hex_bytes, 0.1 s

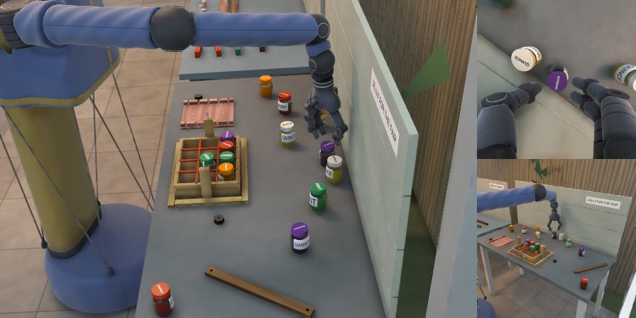R 215 1069 1624, 9 100 0, -61 5 79, 52, tips 0 -38 177, 15 37 178, -15 36 178. Base. Camera 1185, -4 58 82, 100 6 0

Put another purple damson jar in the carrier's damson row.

7F780084B800800800A8F800800800800800800800800800800800800
